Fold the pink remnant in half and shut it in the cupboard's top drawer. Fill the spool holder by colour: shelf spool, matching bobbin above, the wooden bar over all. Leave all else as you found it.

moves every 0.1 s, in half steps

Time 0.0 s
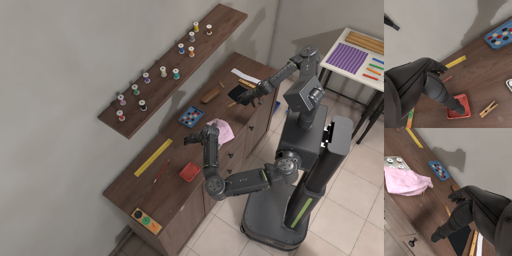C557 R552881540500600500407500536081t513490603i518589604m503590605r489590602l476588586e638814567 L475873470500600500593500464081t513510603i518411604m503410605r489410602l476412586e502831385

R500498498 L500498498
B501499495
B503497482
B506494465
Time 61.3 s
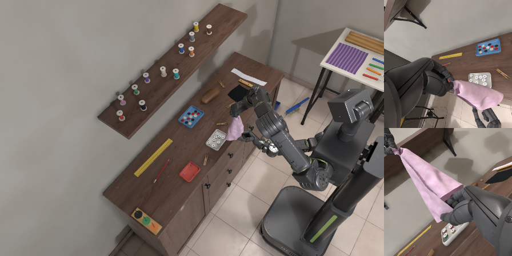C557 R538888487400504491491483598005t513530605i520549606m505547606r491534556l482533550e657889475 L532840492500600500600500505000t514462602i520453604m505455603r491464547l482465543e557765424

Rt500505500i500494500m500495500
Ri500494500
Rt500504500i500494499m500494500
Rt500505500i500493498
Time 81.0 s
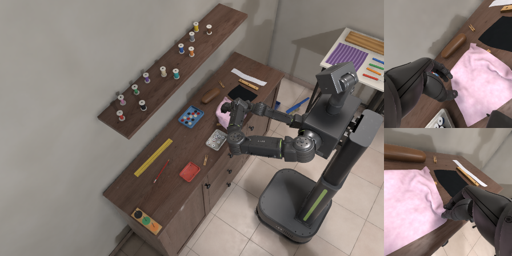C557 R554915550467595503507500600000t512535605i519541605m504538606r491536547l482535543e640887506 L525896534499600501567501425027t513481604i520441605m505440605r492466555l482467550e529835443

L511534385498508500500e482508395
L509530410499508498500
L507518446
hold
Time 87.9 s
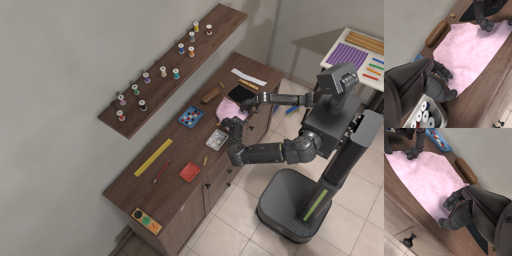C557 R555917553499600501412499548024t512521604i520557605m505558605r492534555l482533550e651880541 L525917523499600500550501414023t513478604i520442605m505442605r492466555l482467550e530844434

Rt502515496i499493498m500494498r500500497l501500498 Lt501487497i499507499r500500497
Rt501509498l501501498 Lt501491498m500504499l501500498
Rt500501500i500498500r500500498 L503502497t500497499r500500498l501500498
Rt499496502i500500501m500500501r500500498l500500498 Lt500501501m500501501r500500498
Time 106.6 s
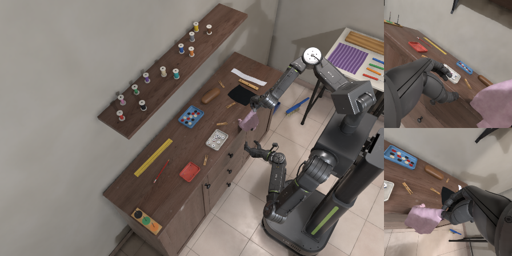C557 R561865519500600501460499592000t514537602i520547605m505545603r492536547l482535542e626792541 L554893479479533592597500523036t513485605i520437605m505436605r491466555l482467550e571877374

hold
hold
hold
hold
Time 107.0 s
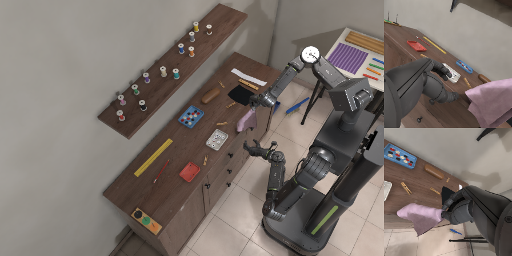C557 R560866523500600500460500592000t514537602i520547605m505545603r492536547l482535542e626792541 L553894482479534591597500523036t513485605i520437605m505436605r491466555l482467550e571877374

hold
hold
hold
hold
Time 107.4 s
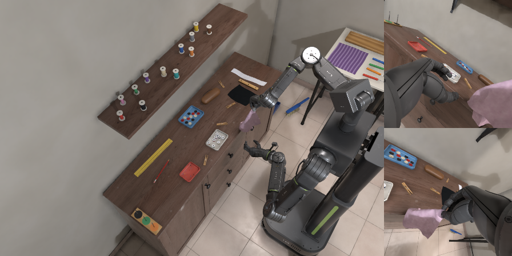C557 R560866522500600500460500592000t514537602i520547605m505545603r492536547l482535542e626792541 L554893481479534592597500523036t513485605i520437605m505436605r491466555l482467550e571877373

L502500500
hold
hold
hold
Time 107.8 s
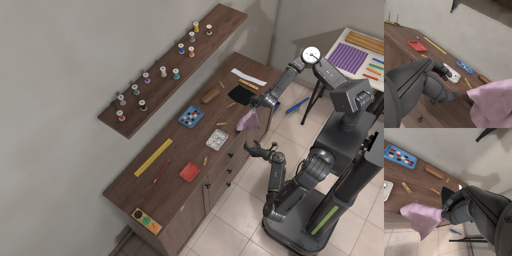C557 R560866522500600500460500592000t514537602i520547605m505545603r492536547l482535542e626792541 L554894481479534592597500523036t513485605i520437605m505436605r491466555l482467550e571877373

hold
hold
hold
hold
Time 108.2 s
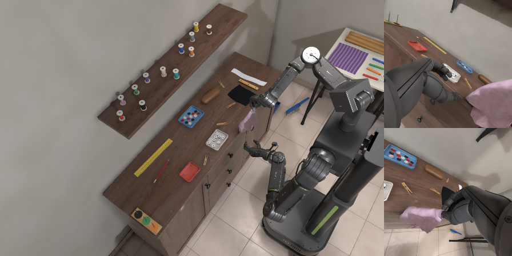C557 R560866522500600500460500592000t514537602i520547605m505545603r492536547l482535542e626792541 L554894481479534592597500523036t513485605i520437605m505436605r491466555l482467550e571877374

hold
hold
hold
hold
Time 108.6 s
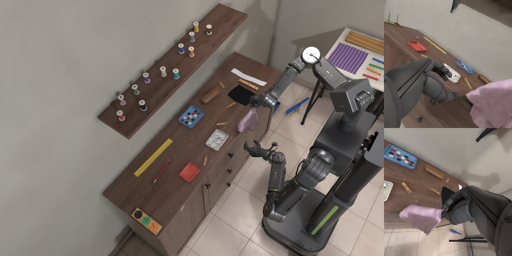C557 R560866522500600500460500592000t514537602i520547605m505545603r492536547l482535542e626792541 L554894481479534592597500523036t513485605i520437605m505436605r491466555l482467550e571877374

hold
hold
hold
hold
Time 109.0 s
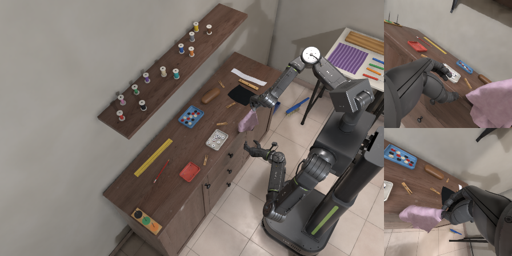C557 R560866522500600500460500592000t514537602i520547605m505545603r492536547l482535542e626792541 L554894481479534592597500523036t513485605i520437605m505436605r491466555l482467550e571877374

hold
hold
hold
hold
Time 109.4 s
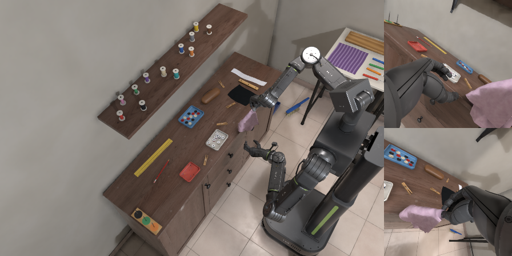C557 R560866522500600500460500592000t514537602i520547605m505545603r492536547l482535542e626792541 L554894481479534592597500523036t513485605i520437605m505436605r491466555l482467550e571877374

hold
hold
hold
hold
hold
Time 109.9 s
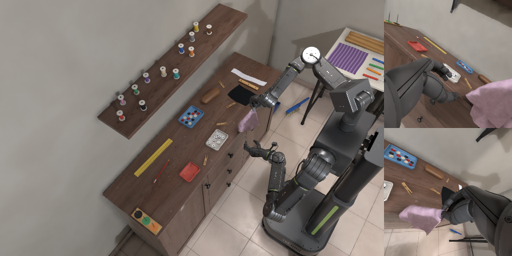C557 R560866522500600500460500592000t514537602i520547605m505545603r492536547l482535542e626792541 L554894481479534592597500523036t513485605i520437605m505436605r491466555l482467550e571877374

R497498493500510500500e485490484 L515502508501494504500e527520515
R493498486500518500500e470480468 L527506515500486508500e557538528
R489498479500524500500e461474456 L540510522499480512500e583550542
R489498477500526500500e460476452 L544510523501478515500e593550549
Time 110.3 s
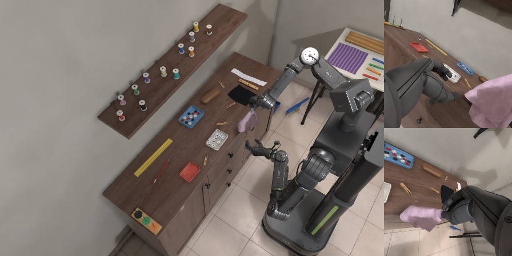C557 R559866520500600500468500595000t514537602i520547605m505545603r492536547l482535542e623789537 L557894483472533590596504528036t513485605i520437605m505436605r491466555l482467550e578881377

R489498479500528500500e460478450 L545512525501476515500e599546552
R489500479500528500500e462482450 L545512527501476515500e598538554
R487500478500528500500e464484451 L543512529501476515500e597530560
R487500476500528500500e466486451 L540510530500476516500t500495500i500503500m500503500e593522561
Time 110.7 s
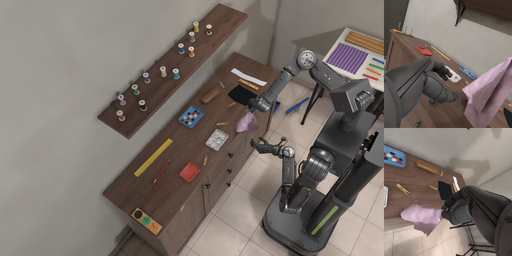C557 R557866516500600500483500599000t514537602i520547605m505545603r492536547l482535542e616786529 L563896487457530585590512541036t513485605i520437605m505436605r491466555l482467550e595888386

R487498476502528500500e467488449 L535510533500476516500t500493500i500505500m500505500e587516566
R489498477502528500500e469488449 L533512534501478515500e582508569
R489498479502526500500e471490450 L531512536499478514500i500505500m500505500e573502573
R487500478500526500500e473492450 L531512536499478514500t500495499i500502500m500502500e557498573
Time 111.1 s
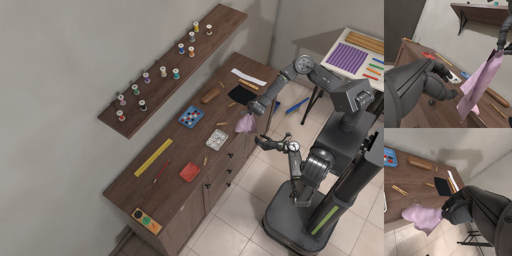C557 R554866513500600500500500600000t514537602i520547605m505545603r492536547l482535542e611784520 L569899493443525578582520553025t513479605i520442605m505441605r491466555l482467550e609890397

R487498478500526502500e475494449 L525508533499480512500t500499500i500502500m500502500e541494569
R487498478500526502500e477496451 L520506527500484510500t500496499e529494558
R492498484500518500500e484498465 L514504518501490506500t500502500
R496500489500510500500
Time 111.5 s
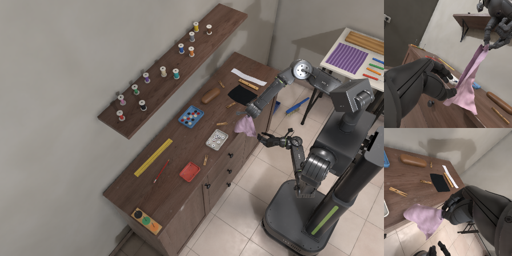C557 R552866510500600500514500599000t514537602i520547605m505545603r492536547l482535542e607783512 L572900498434521572575525561020t513476604i520443605m505443605r491466555l482467550e616889407

L504500501
R502498499
hold
hold
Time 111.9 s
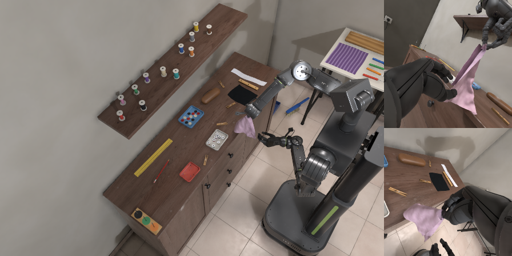C557 R552866509500600500516500599000t514537602i520547605m505545603r492536547l482535542e607782512 L572900498433521572574525562022t513478604i520444605m505443605r491466555l482467550e616889408

hold
hold
hold
hold
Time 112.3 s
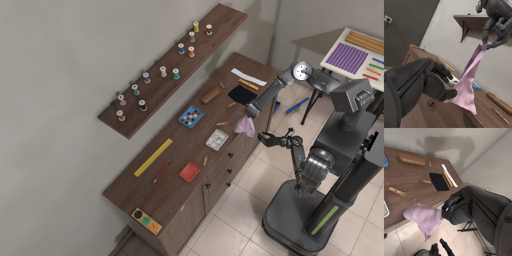C557 R552866509500600500516500599000t514537602i520547605m505545603r492536547l482535542e607782512 L572900498434521572575525562022t513478604i520444605m505443605r491466555l482467550e616889408

hold
hold
hold
hold
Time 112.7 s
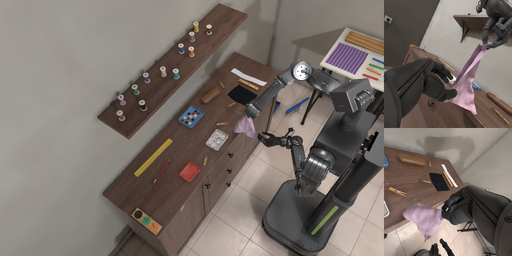C557 R552866509500600500516500599000t514537602i520547605m505545603r492536547l482535542e607782512 L572900498434521572575525562022t513478604i520444605m505443605r491466555l482467550e616889408

hold
hold
hold
hold
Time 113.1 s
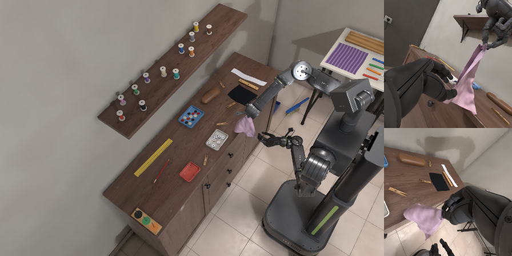C557 R552866509500600500516500599000t514537602i520547605m505545603r492536547l482535542e607782512 L572900498434521572575525562022t513478604i520444605m505443605r491466555l482467550e616889408

hold
hold
hold
hold
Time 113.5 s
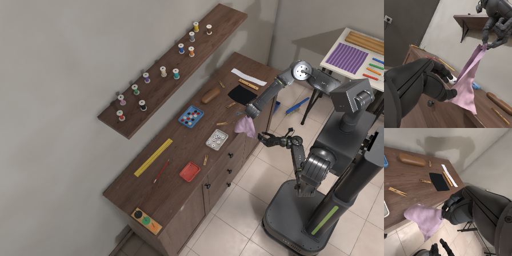C557 R552866509500600500516500599000t514537602i520547605m505545603r492536547l482535542e607782512 L572900498434521572575525562022t513478604i520444605m505443605r491466555l482467550e616889408

hold
hold
L484500488500492500500
L466502478500486500500e503500503
L452502476500482500500e503500507
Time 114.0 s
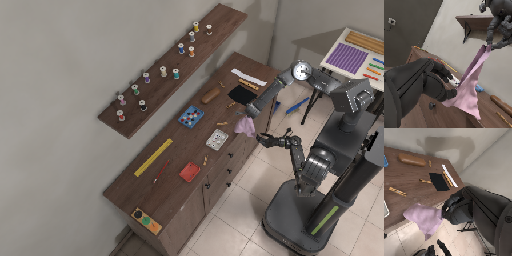C557 R552866509500600500516500599000t514537602i520547605m505545603r492536547l482535542e607782512 L569900496430521569572525565022t513478604i520444605m505443605r491466555l482467550e616889408

L450502484500484500500e497500512
L455502500e485498519
L462500512e478498526
L472500522e477496527
